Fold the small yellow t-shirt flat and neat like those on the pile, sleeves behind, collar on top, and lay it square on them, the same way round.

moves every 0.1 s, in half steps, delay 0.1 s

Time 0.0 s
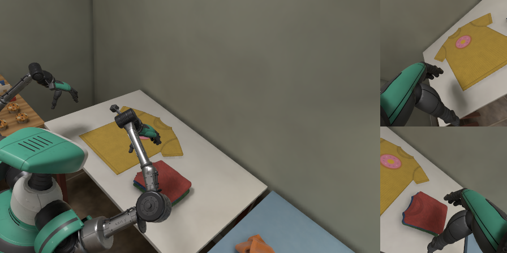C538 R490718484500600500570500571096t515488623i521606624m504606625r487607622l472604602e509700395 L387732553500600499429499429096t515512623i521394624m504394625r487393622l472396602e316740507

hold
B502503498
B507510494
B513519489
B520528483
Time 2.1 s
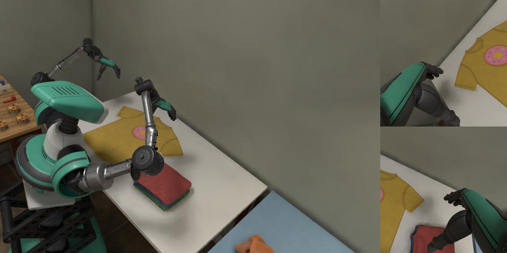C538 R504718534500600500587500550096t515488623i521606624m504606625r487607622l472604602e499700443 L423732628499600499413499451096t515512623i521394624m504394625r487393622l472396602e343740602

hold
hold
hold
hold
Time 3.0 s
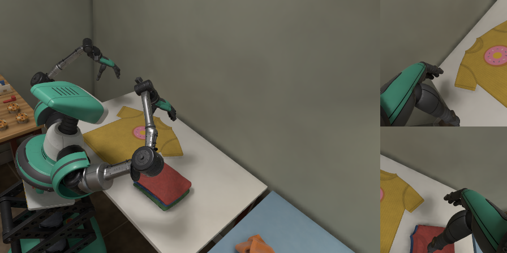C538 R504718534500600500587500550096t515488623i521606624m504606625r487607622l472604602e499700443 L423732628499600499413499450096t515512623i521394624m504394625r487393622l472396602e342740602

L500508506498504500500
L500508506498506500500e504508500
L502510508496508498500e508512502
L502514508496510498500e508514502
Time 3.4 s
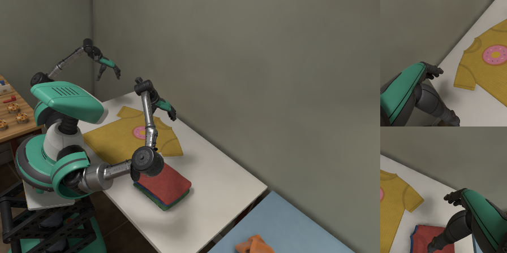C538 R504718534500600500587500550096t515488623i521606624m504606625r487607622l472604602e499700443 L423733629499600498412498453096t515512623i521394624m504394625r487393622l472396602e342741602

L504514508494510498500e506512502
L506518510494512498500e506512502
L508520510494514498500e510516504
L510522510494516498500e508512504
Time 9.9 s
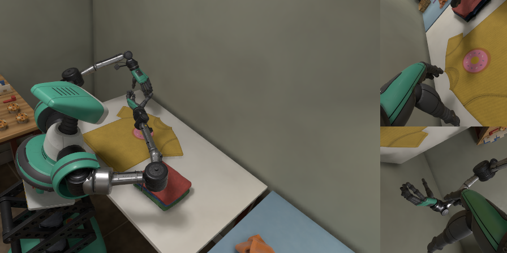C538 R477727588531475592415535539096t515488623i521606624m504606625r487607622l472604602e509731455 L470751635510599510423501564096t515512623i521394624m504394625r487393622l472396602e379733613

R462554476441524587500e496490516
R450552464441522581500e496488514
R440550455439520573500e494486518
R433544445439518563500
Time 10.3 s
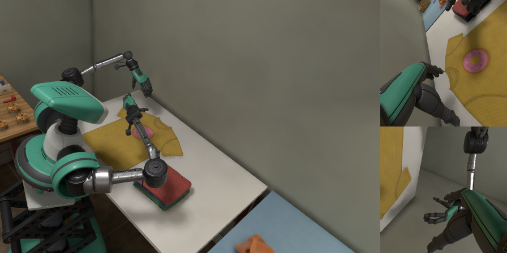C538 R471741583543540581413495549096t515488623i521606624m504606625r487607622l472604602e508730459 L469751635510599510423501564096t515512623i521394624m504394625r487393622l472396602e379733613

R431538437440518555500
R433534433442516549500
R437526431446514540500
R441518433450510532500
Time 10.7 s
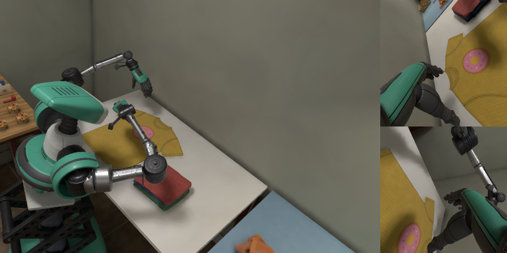C538 R455752569525584548426485565096t515488623i521606624m504606625r487607622l472604602e507728462 L469751635510599510423501564096t515512623i521394624m504394625r487393622l472396602e379733613

R447512436454508526500
R455508442460508522500
R466504450466506516500
R474500458474504512500
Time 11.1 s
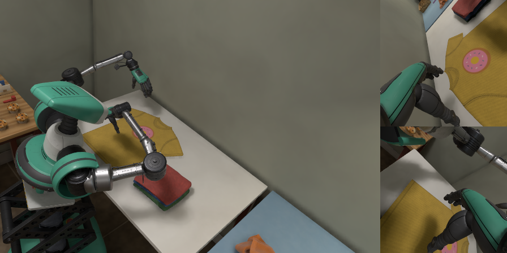C538 R443756555507598516433492574096t515488623i521606624m504606625r487607622l472604602e506727464 L469751635510599510423501564096t515512623i521394624m504394625r487393622l472396602e379733613

R480500468480504508500
R488500480486502504500
R494500490
hold
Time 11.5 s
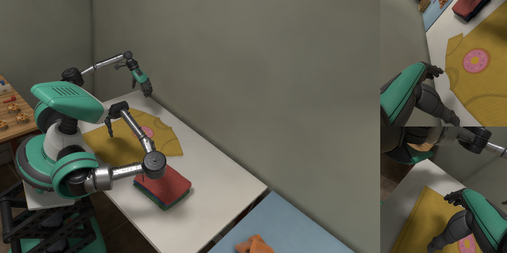C538 R438756547500600501435500576096t515488623i521606624m504606625r487607622l472604602e506726465 L469751635510599510423501564096t515512623i521394624m504394625r487393622l472396602e379733613

hold
hold
R488502508t500505501i500495501m500494500r500494500l500496502 L508506500t500495501i500505501m500506500r500506500l500504502
R474508516500498500500t500511501i500489501m500489500r500489500l500492504 L516514500500502500500t500489501i500511501m500511500r500511500l500508504
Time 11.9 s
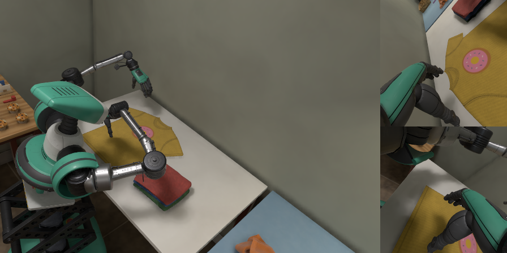C538 R438756547500600500435500576096t515488623i521605624m504606625r487606622l472604602e506726465 L470751635510599510423501564096t515512623i521395624m504394625r487393622l472396602e379733613

R466512522t500511501i500487501m500488500r500488500l500493504 L522524502t500488501i500513501m500512500r500512500l500507504
R464516524500498500500t500512500i500488500m500488500r500488500l500495502 L524528502500504500500t500487500i500512500m500512500r500512500l500505502
R460520524500496500500t500509500i500494500m500493500r500494500l501494503 L526532502i500506500m500507500r500506500l500506503
R460524524t500511500i500496500m500497500r500495500l501493503 L526534502500504500500t500489500i500505500m500503500r500506500l500508503
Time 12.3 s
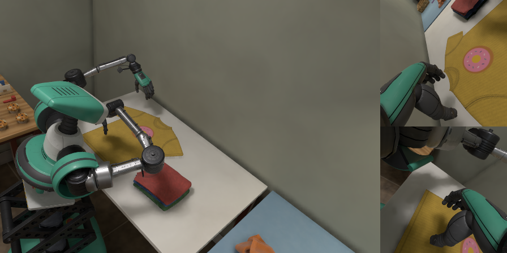C538 R431759552500600500434500575072t515503624i521589626m504591625r488591622l472595607e503726472 L474757635510599510425501566071t515496624i521411626m504409625r488409622l472405607e382734613

R460530522500496502500t500502500i500499500m500498500r500498500l500493502e482500534 L526538502502504500500t500498500i500501500m500502500r500502500l501507502
R462532522502496502500t500504500i500498500r500496500l500495501e482504532 L526542502502504500500t500496500i500502500r500504500
R466536520502496500500t501519498i500490499m500494499 L524544502500504500500t501481498i500510499m500506499
R470540518500496500500t500501500i500499500m500498500 L522546500500504500500t499500500i500501500m500502500
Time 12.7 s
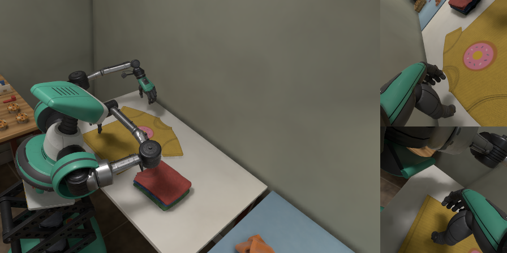C538 R422766557500600500432500573062t515510624i521586626m504588625r488587622l472587609e499726480 L480765636510599510427500568061t515489624i521414626m504412625r488413622l473413609e387736613

R472542516500494500500i500501500m500498500r500499500 L520546502502504500500t500506500i500499500m500502500
R476542512t499490500i500503500 L516546502502504500500
R482542510502498500500 L514546502t500504500
R486542506 L512546502500502500500
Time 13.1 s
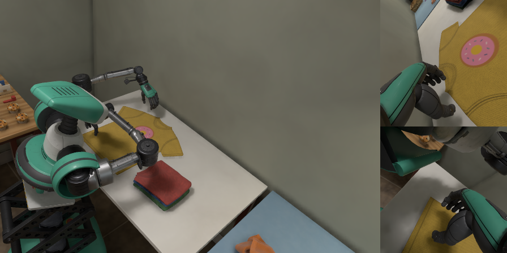C538 R417775560500600500429500571060t515510624i521585625m504585625r488585622l472587609e496730486 L484776636510599510429500570060t515490624i521416625m504415625r488415622l473413609e391739613

R488544504 L508544502
R490544504e496512508 L506540500
R494540502 L506536500e502506500
R496532500 L504530500
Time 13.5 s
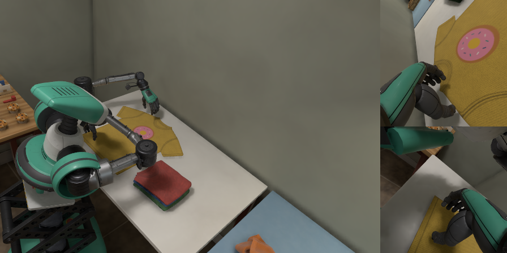C538 R415785562500600500429500571061t515509624i521585625m504585625r488585622l472587609e495734488 L486785636510599510429500570060t515491624i521416625m504415625r488415622l473413609e393743612

R498518500500498500500 L502514502
R498506500
L500498498
hold
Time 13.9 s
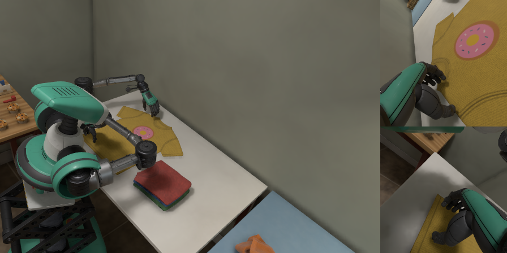C538 R415788562500600500429500570061t515509624i521585625m504585625r488585622l472587609e495735489 L487788637510599510429500570060t515491624i521416625m504415625r488415622l473413609e394743612

R500500498 L500500500
R500504500 L500504500
R500508500 L500508500
R500512500 L500512500
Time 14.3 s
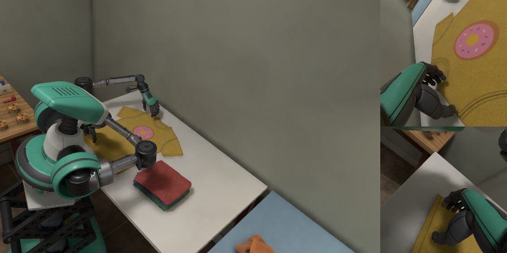C538 R415789562500600500429500570061t515509624i521585625m504585625r488585622l472587609e495736489 L487789636510599510429500570060t515491624i521416625m504415625r488415622l473413609e394744612

R500516498 L500514500
R500516500 L498516498
R500516500e500520498 L498516498
R498514500e500528498 L500514500
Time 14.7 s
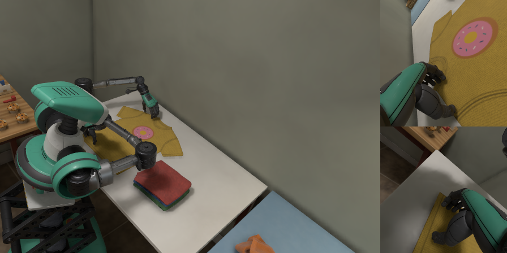C538 R415792562500600500429500570061t515509624i521585625m504585625r488585622l472587609e495737489 L486792636510599510429500570060t515491624i521416625m504415625r488415622l473413609e394745612

R500510498e500526498 L500510500
R500506498
L500502500
hold
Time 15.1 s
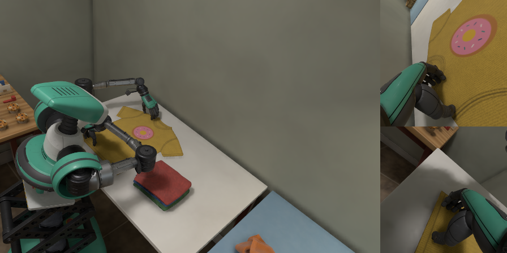C538 R415794562500600500429500570061t515509624i521585625m504585625r488585622l472587609e495742488 L487794636510599510429500570060t515491624i521416625m504415625r488415622l473413609e394745612

hold
R500504500 L500502500
R500506500 L500506500
R500504500
R500502500
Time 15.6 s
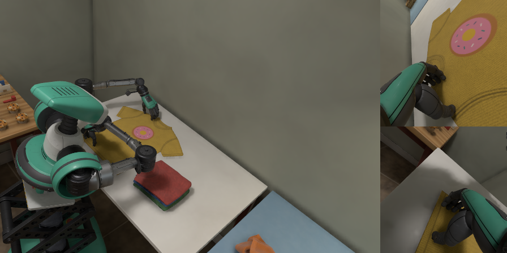C538 R415795562500600500429500570061t515509624i521585625m504585625r488585622l472587609e494742489 L487795636510599510429500570060t515491624i521416625m504415625r488415622l473413609e394746612

hold
hold
R500504500 L500502500
R500506500t500500501m500500501 L500506500
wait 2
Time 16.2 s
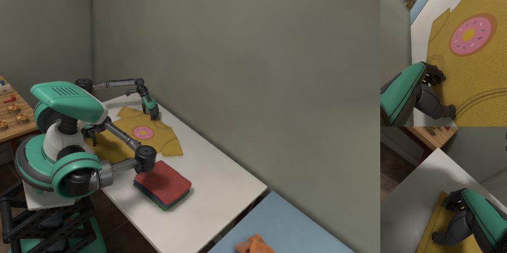C538 R414795562500600501429500570061t515509624i521584625m504584625r488585622l472587609e494743488 L487795636510599510429500570060t515491624i521416625m504415625r488415622l473413609e394746612

hold
Rt501501500
Ri500497500m500497500r500497500l500497500 Lt500497500i500503500m500503500r500503500l500503500
R502508498t500503499i500495500m500495500r500495500l500495500 L500504500t500495500i500505500m500505500r500505500l500505500
R504508496t500503500i500495500r500495500l500495500 L502504498t500495500m500505500r500505500l499505500
R506506496t500505500i500495500m500495500r500495500l500495500 L504504498t500495500i500505500m500505500r500505500l499505500
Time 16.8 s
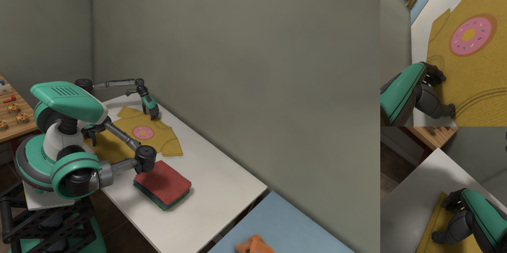C538 R415795562500600501429500570057t515509624i521581625m504581625r488582622l473583609e495743488 L487795636510599509429501570054t515488624i521418625m504419625r488418622l473417609e394746612

R506506496t500505500i500495500m500495500r500495500l500495500 L504504498t500496500i500505500m500505500r500505500l500505500
R506506496t500505500i500495500m500495500r500495500l500495500 L502504498t500496500i501505500m500505500r500505500l500505500
R506506496t500505500i500495500m500496500r500495500l500495500 L502504498t500496500i501505500m500505500r500505500l500505500
R506506496t500505500i500495500m500496500r500495500l500495500 L504504498t500496500i500505500m500505500r500505500l500505500
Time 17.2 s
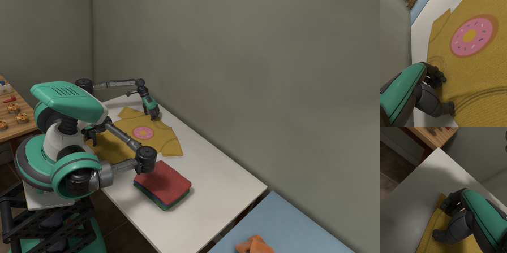C538 R415795561500600500429500570047t515514624i521576625m504575625r488575622l472576609e495743488 L488795635510599510429501570044t515483624i521423625m504425625r488424622l473423609e394746612

R504506496t500505500i500496500m500496500r500495500l500495500 L504504498t500496500i500505500m500505500r500505500l500505500
R504506496t500505500i500496500m500496500r500495500l500495500 L504506498t500496500i500504500m500505500r500505500l500505500
R504506496t500505500i500496500m500496500r500495500l500495500 L504506498t500496500i500504500m500505500r500505500l500505500
R506506496t500505500i500496500m500496500r500495500l500495500 L502504498t500495500i500504500m500505500r500505500l500505500
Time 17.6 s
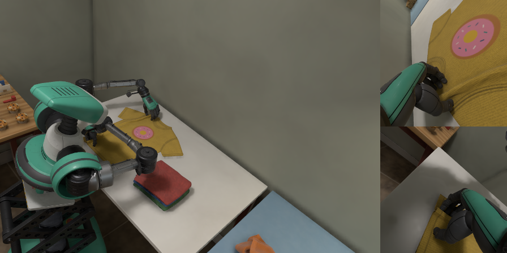C538 R416795560500600500429500570037t515518624i521571625m504570625r488569622l472570609e496743487 L489795634510599510429501570034t515479624i521427625m504432625r488431622l472430609e395746612

R506506496t500505500i500496500m500496501r500495500l500495500 L502504498t499495500i500504500m500505500r500505500l500505500
R506506496t500505500i500496500m500496501r500495500l500495500 L504506498t499495500i500504500m500505500r500505500l500505500
R504506496t500506500i500496500m500496500r500495500l500495500 L504506498t500495500i500504500m500505500r500505500l500505500
R504506496t500506500i500496500m500495500r500495500l500495500 L504504498t500495500i500504500m500505500r500505500l500505500
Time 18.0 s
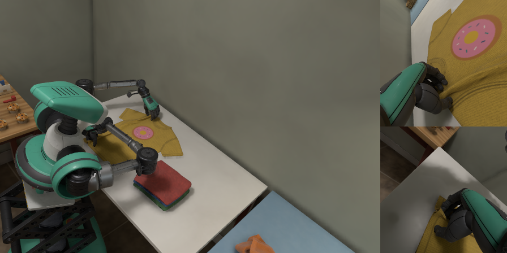C538 R417795559500600500429500570028t515523625i521566625m504565625r488562622l472563609e497743486 L489795634510599510429501570023t515473625i521432625m504438625r488437622l472436609e395746612

R506506496t500506500i500496500m500495500r500495500l500495500 L504506498t500495500i500504500m500505500r500505500l500505500
R506506496t500506500i500496500m500495500r500495500l500494500 L504506498t500495500i500504500m500505500r500505500l500505500
R504506496t500506500i500496500m500495500r500495500l500494500 L504504498t500495500i500504500m500505500r500505500l500505500
R504506496t500506500i500495500m500495500r500495500l501494500 L504506498t500494500i500504500m500505500r500505500l500505500
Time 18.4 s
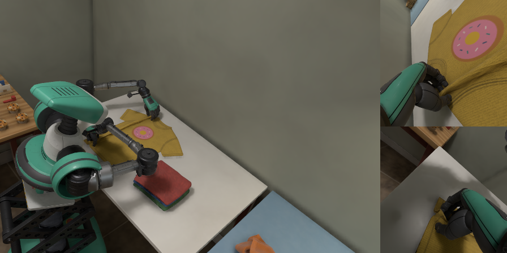C538 R418795558500600500429500570016t515529625i521561625m504559625r488556622l472556609e497743485 L490795633510599510429500570012t516467625i521436625m504444625r488444622l472443609e395746612

R504506496t500507500i500495500m500495500r500494500l501494500 L504506498t499494500i500504501m500505500r500505500l500505500
R504506496t500507499i500495500m500495500r500494500 L502504498t499494500i500504501m500505500r500505500l500505500
R504506498t501508499i500495500m500495500r500495500 L502506498t500493499i500505500m500506499r500505500l500504500
Rt501508500i500495500m500495500 L502506500t500491499i501507500
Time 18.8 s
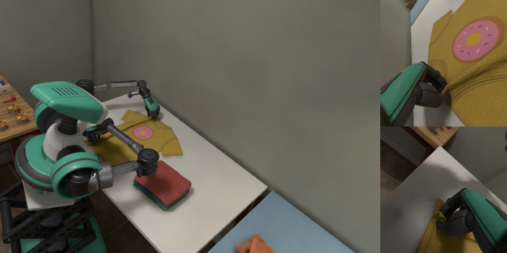C538 R419795557500600500429500570005t514534625i521555626m504553626r488549622l473550609e498742484 L491795632510599510429500570003t515463626i520441626m504449627r488450622l472449609e396746611

Ri500494500m500494500 Lt500495499i501507500
R502506500t501502499i500494499 Li500508499m500503498
Rt501513496i500494498m500496498 Lt500486495i499508497m500505497
Rt503530488i499486494m501492495 Lt502470488i498515493m501509495
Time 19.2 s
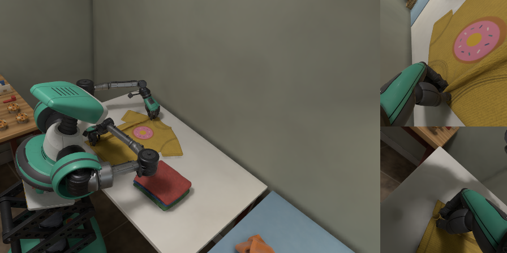C538 R419795557500600500429500570001t515534626i521551626m504550627r488547622l473549609e498742484 L491795632510599510429501570001t515464626i521446627m504449626r488453622l472451609e396746611

Rt505544478i498479489m501488493 Lt505457478i498522489m502513493
Rt506547474i497476488m502486492 Lt506453474i498525488m502515492
hold
hold
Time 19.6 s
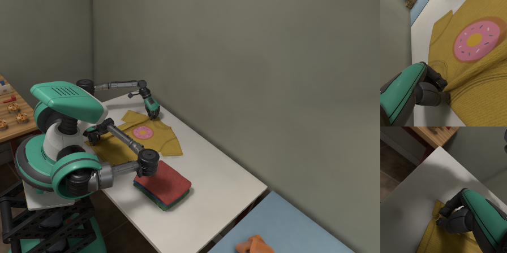C538 R419795557500600500429500570000t515539625i521552626m505551626r488547622l473549609e498742483 L491795632510599510429500570000t515461626i521445626m502449627r488453622l472451609e396746611

hold
hold
hold
R502498498 L500500500
R504490496 L502492500
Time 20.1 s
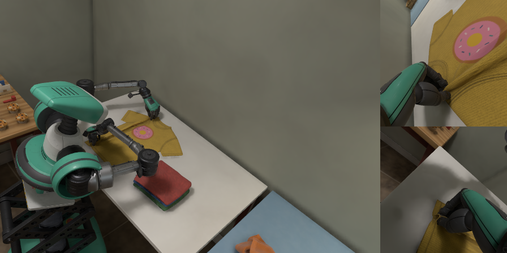C538 R419795557500600500429500570000t515539625i521552626m502550626r488547622l473549609e498743483 L491795632510599510429500570000t515461626i522445627m503449627r488453622l472451609e396746611

R506482494i497474487 L506484498
R506476492 L508476494
R506474492 L508474492
R508474492 L510472492
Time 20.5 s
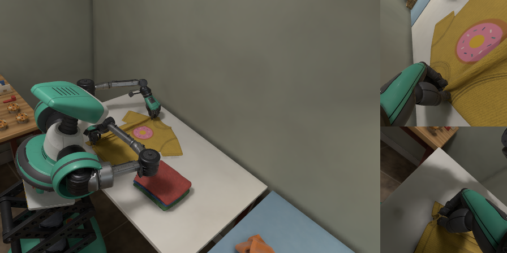C538 R420792556500600500429500570000t515540625i522552626m502550626r488547622l473549609e499741482 L492792631510599510429500570000t515461626i522445627m503449627r488453622l472451609e397745611

R512474490 L512472490
R512474486 L514474488
R514474484 L516474486
R514476484 L516474484
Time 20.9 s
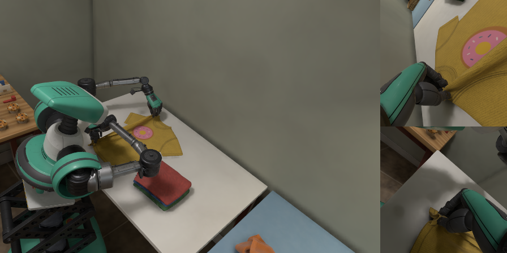C538 R422786554500600500429500570000t515540625i522552626m502550626r488547622l473549609e501739479 L494786629510599510429500570000t515461626i522445627m503449627r488453622l472451609e398743611

R514480484 L516478486
R514482486e510486482 L516482486
R514484486 L514484486e510488498
R510488488 L512486488
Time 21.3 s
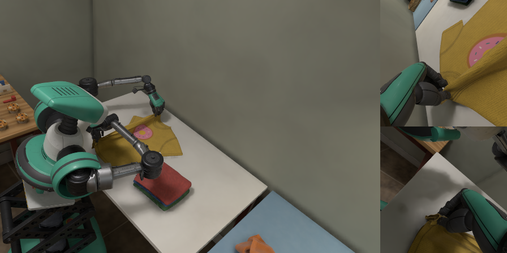C538 R425781551500600500429500570000t515540625i522552626m502550626r488547622l473549609e503737475 L498782626510599510429500570000t515461626i522445627m503449627r488453622l472451609e401742611

R506492492
hold
hold
L500500500
